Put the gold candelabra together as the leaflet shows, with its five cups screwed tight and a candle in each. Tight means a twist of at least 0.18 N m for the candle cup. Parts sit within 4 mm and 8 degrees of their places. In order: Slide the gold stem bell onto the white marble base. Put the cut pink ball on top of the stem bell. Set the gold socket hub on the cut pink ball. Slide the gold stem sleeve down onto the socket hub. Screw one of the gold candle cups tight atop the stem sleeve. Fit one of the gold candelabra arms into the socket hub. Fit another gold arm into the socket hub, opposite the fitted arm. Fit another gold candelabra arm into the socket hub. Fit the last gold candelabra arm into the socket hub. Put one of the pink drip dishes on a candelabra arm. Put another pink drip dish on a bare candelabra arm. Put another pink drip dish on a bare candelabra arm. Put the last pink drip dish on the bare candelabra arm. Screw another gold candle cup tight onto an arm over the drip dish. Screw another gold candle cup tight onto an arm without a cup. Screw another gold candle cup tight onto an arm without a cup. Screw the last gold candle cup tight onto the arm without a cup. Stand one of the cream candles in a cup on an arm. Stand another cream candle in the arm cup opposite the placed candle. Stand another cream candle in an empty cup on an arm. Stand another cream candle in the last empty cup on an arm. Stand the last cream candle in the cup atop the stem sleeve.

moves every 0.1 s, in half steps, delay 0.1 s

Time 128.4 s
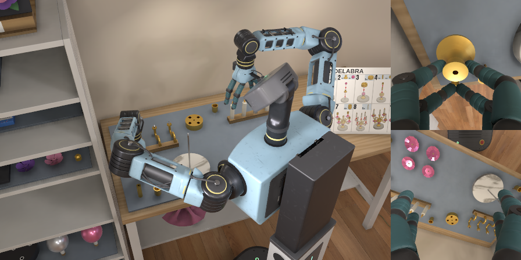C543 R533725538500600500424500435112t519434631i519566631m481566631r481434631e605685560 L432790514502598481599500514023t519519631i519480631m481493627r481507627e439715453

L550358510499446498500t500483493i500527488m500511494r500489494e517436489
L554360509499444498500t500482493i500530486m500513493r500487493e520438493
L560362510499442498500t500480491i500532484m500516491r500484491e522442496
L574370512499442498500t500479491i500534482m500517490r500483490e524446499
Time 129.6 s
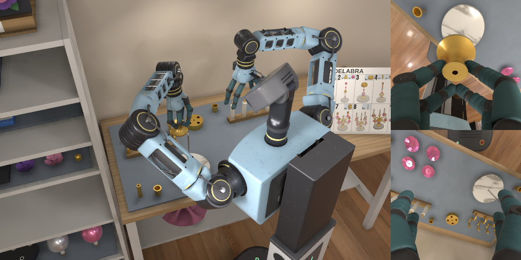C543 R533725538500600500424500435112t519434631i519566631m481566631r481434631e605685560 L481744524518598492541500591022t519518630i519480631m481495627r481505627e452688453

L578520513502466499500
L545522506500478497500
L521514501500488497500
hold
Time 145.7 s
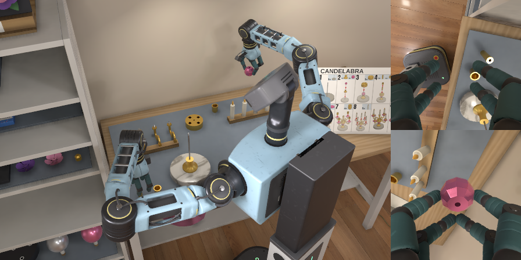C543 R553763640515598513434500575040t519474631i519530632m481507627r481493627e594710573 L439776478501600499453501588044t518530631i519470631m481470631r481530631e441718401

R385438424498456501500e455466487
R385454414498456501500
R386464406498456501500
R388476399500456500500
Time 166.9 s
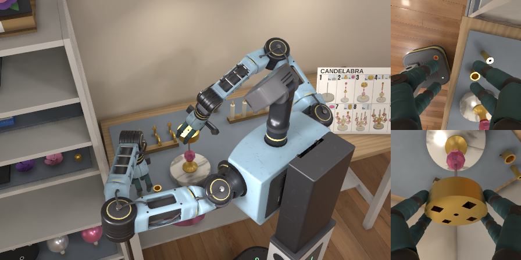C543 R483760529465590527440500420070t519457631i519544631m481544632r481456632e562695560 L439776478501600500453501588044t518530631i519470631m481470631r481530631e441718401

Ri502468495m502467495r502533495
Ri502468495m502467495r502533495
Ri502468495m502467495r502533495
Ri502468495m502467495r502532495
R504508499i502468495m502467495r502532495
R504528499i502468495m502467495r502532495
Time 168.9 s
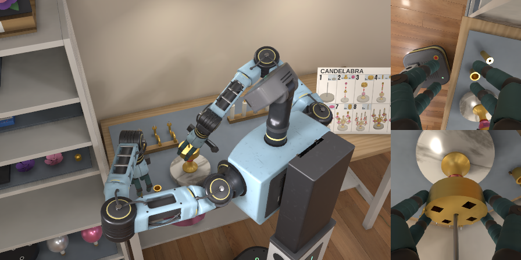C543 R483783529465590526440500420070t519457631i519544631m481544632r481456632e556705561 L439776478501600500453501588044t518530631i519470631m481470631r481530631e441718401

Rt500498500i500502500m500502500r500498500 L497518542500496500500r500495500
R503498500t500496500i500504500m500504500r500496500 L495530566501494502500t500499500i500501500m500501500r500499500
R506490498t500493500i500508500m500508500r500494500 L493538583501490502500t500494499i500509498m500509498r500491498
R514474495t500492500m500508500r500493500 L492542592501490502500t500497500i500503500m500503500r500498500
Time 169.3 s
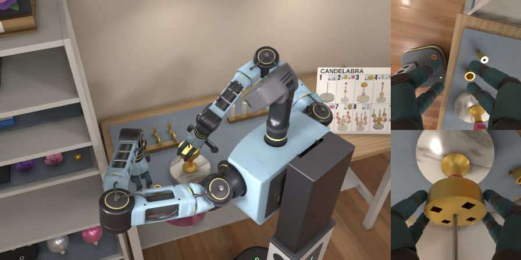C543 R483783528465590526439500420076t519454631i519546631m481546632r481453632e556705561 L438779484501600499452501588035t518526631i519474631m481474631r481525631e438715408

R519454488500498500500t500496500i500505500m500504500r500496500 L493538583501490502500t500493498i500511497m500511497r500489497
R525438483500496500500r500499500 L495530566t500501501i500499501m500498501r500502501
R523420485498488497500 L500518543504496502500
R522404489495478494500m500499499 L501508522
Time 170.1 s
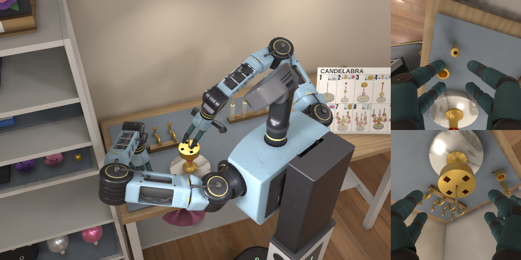C543 R489760527467593516455500410088t519448631i519552632m481551631r481448632e568697564 L436787501500600500446500584029t518523631i519477631m481477631r481523631e435713427

R568502626495440476500
R572536631496436475500
R565566619499436476500e561554524 L502498499
R557586602502440476500
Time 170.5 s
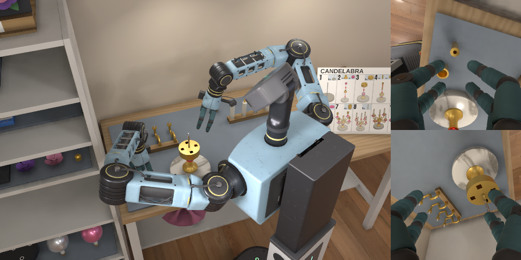C543 R500758547475597502490499401088t519448631i519552632m481551631r481448632e586705572 L437787502500600500446500584030t518523631i519477631m481477631r481523631e435713427

R545586579504450479500
R532572556505462484500
R520548533504474489500
R511524514
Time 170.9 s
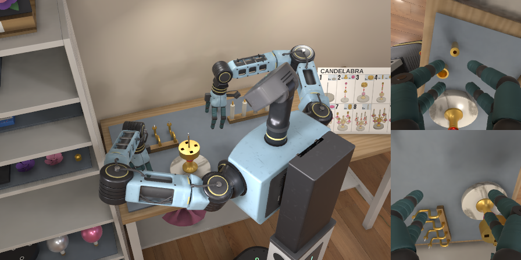C543 R508773563488599497522499403088t519448631i519552632m481551631r481448632e591713574 L437787502500600500446500584030t518523631i519477631m481477631r481523631e435713427

hold
R503502500
hold
hold
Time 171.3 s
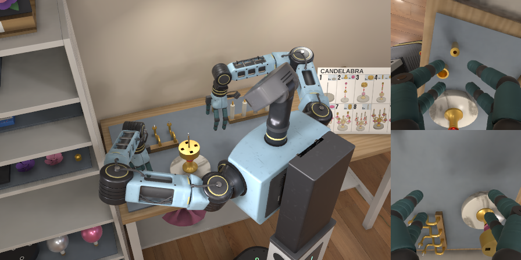C543 R510776565491600497528500404088t519448631i519552632m481551631r481448632e591714574 L437787502500600500446500584030t518523631i519477631m481477631r481523631e435713427

hold
R502498499
R500498497
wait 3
L500516497
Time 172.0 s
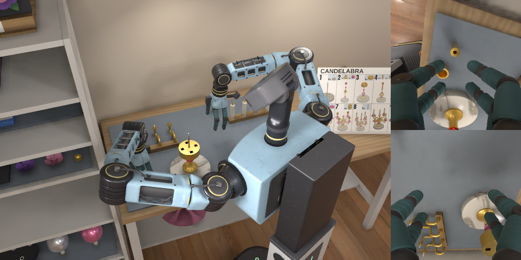C543 R510776565491600497528500404088t519448631i519552632m481551631r481448632e591714574 L437787502500600500446500584030t518523631i519477631m481477631r481523631e435713427

L499538496498498501500
L499560496e497514520
L500572497
L502566499500500500500
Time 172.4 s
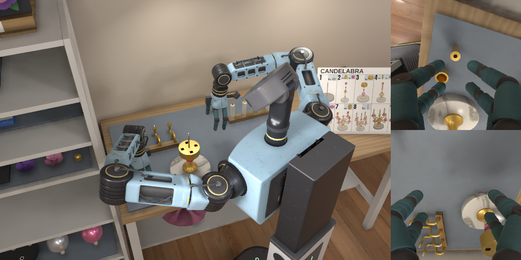C543 R510776565491600497528500404088t519448631i519552632m481551631r481448632e591714574 L436793501500600500445500584030t518523631i519477631m481477631r481523631e435715428

L500552497
L500530497
hold
hold
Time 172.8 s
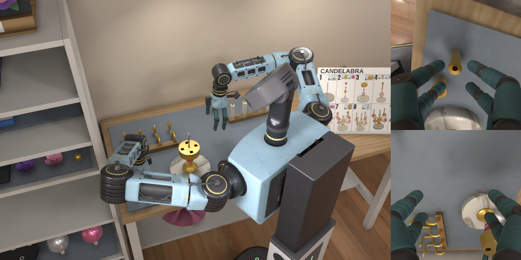C543 R509776565491600497528500404088t519448631i519552632m481551631r481448632e591715574 L436803501500600499445501584030t518523631i519477631m481477631r481523631e435718431

hold
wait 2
L504498499
hold
hold
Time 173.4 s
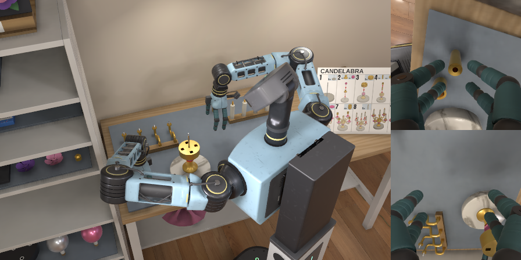C543 R510776565491600497528500404088t519448631i519552632m481551631r481448632e591715574 L436804501500600500445500584030t518523631i519477631m481477631r481523631e435718431

hold
L502498499t500494500i500505500m500505500r500495500
hold
Lt500494500i500505500m500505500r500495500
Lt500494500i500505500m500505500r500495500
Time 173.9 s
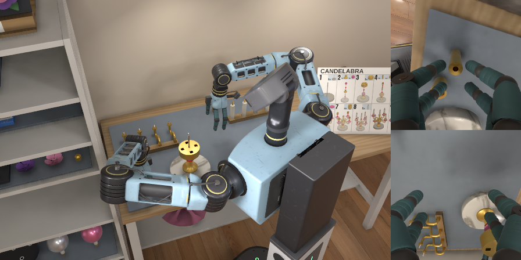C543 R510776565491600497528500404088t519448631i519552632m481551631r481448632e591715574 L436803501500600500445500584023t518519632i519480631m481480631r481520631e435718431

Lt500494500i500505500m500505500r500495500
Lt500494500i500505500m500505500r500495500
Lt500499499i500501500m500505500r500495500
Lm500505500r500495500
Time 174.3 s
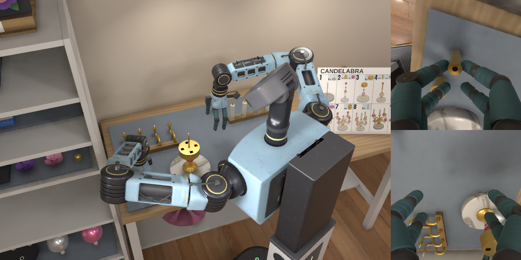C543 R510776565491600497528500404088t519448631i519552632m481551631r481448632e591715574 L436803501500600500445500584014t518514632i519484632m481485631r481515631e435718431

Lt500494497i500507497m500504498r500496498
Lt500489496i500515494m500510495r500490495
Lt500485495i500521491m500515492r500484492
Lt500486495i500522491m500514493r500486493
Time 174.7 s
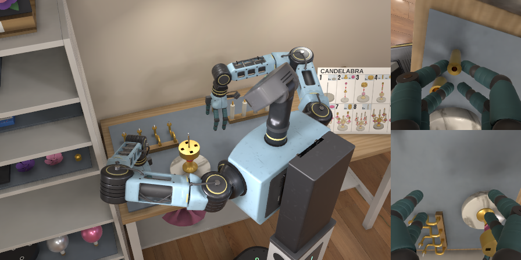C543 R510776565491600497528500404088t519448631i519552632m481551631r481448632e591715574 L436803501500600500445500584012t518513631i519484631m481491629r481509630e435718431

L502496499i500522490
L502482499
L502464499
L504438502
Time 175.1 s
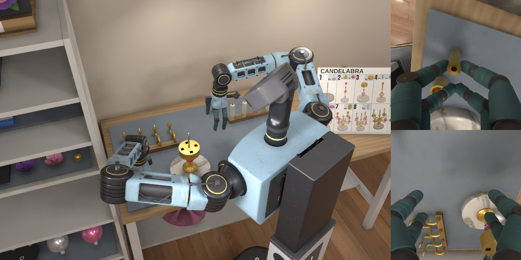C543 R509776565491600497528500404088t519448631i519552632m481551631r481448632e591715574 L436803501500600500445500584011t518512631i519484631m481494628r481505628e435718431

L508418504500502500500
L520394510500508500500
L531376514500516500500e511452502
L539364518500520500500
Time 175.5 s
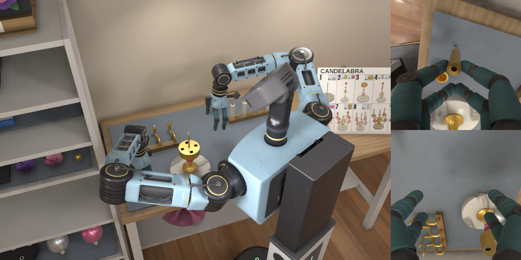C543 R509776565491600497528500404088t519448631i519552632m481551631r481448632e591715574 L438789502500600500447500585011t518512631i519484631m481494628r481505628e435714428

L544360522499522498500
L548360524499524498500
L553362527499526498500
L563370533500526500500
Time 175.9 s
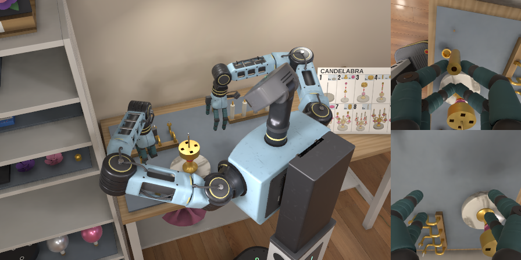C543 R510776565491600497528500404088t519448631i519552632m481551631r481448632e591715574 L445765506500600500458500591011t518511631i519484631m481494628r481505628e438705429

L576384540500526500500e530444553
L591412547500524500500
L604444554499522498500
L616472560499522498500
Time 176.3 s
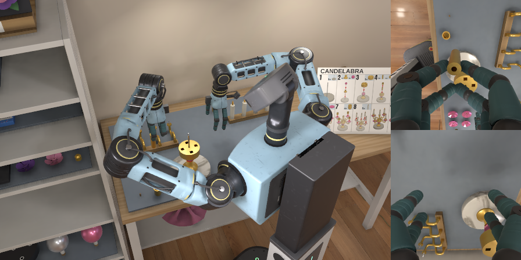C543 R510776565491600497528500404088t519448631i519552632m481551631r481448632e591715574 L457744513500600500473500596011t518511631i519484631m481494628r481505628e443695438

L624490564499522498500
L622500561502522499500
L611508556502520499500e548486579
L583518540502518499500
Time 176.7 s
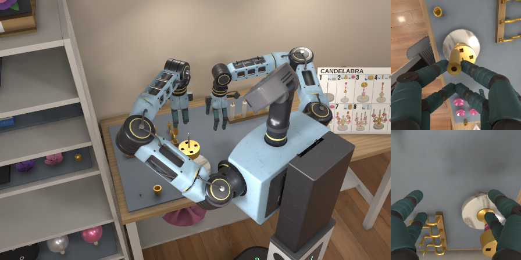C543 R510776565491600497528500404088t519448631i519552632m481551631r481448632e591715574 L478741524499600499486501599011t518511631i519484631m481494628r481505628e450691453

L553524527502512499500
L526520511
hold
hold
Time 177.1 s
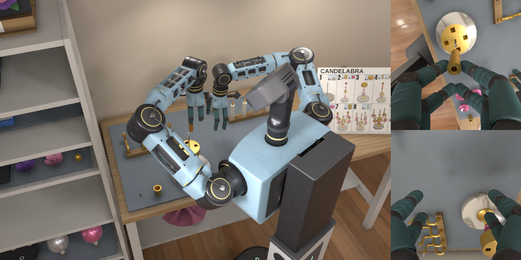C543 R510776565490600497528500404088t519448631i519552632m481551631r481448632e591715574 L490744530500600499495501600011t518511631i519484631m481494628r481505628e455690462

L500500497
hold
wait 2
L498500497
hold
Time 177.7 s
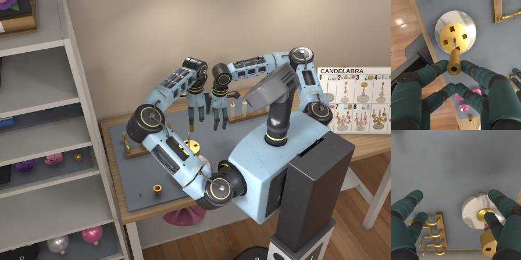C543 R510776565490600497528500404088t519448631i519552632m481551631r481448632e591715574 L490745530500600500495500600011t518511631i519484631m481494628r481505628e455690462

hold
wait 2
L499500496
L495502496
L492504496
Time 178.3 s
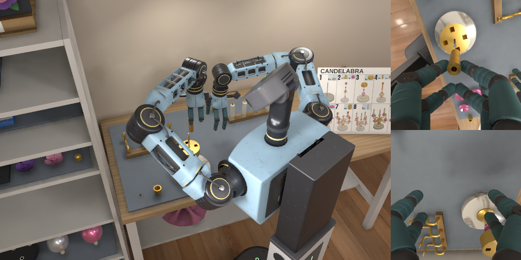C543 R510776565490600497528500404088t519448631i519552632m481551631r481448632e591715574 L489745530500600500495500600011t518511631i519484631m481494628r481505628e455690462

L490504497498502501500
L490506497
L490506497498500501500
L492506496
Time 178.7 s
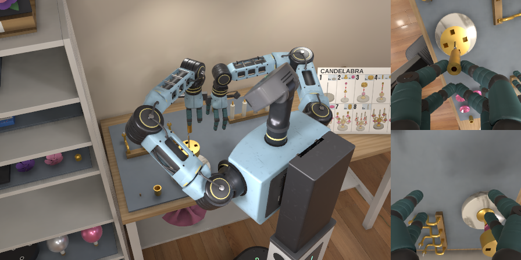C543 R510776565490600497528500404088t519448631i519552632m481551631r481448632e591715574 L488746530500600499496501600011t518511631i519484631m481494628r481505628e454691462

L495508496
L498510497498500501500
L500512497
L500510497
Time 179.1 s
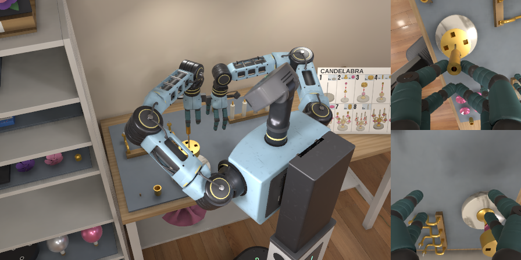C543 R510776565490600497528500404088t519448631i519552632m481551631r481448632e591715574 L487747530499600498495502600011t518511631i519484631m481494628r481505628e454691462

L500510497
L500510497
L500512497
L500512497
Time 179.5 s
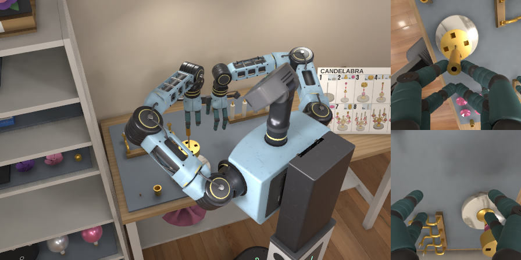C543 R510776565490600497528500404088t519448631i519552632m481551631r481448632e591715574 L487750530499600498495502600011t518511631i519484631m481494628r481505628e454692462

L500510497
L500508497
hold
hold
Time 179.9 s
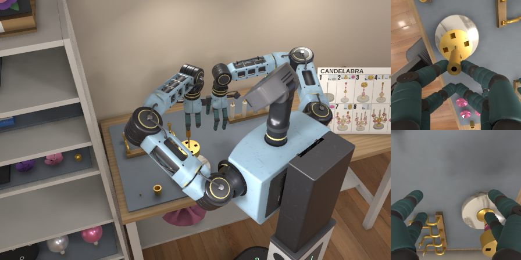C543 R510776565490600497528500404088t519448631i519552632m481551631r481448632e591715574 L487752530499600498495502600011t518511631i519484631m481494628r481505628e453693462

hold
L500518497
L502540499
L502562499
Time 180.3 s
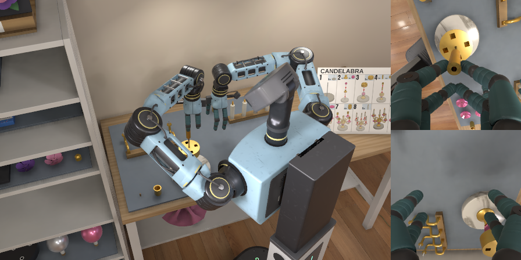C543 R510776565490600497528500404088t519448631i519552632m481551631r481448632e591715574 L487754530499600498495502600011t518511631i519484631m481494628r481505628e453693462

L500568497
L500558497
L500540497
L500520497
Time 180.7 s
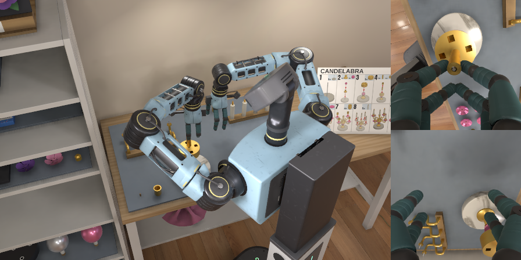C543 R510776565491600497528500404088t519448631i519552632m481551631r481448632e591715574 L487765530499600497495503600011t518511631i519484631m481494628r481505628e452697464

hold
hold
L500500497
Lt501488495i500523489
Lt501491497i500517493m500508496r500492496
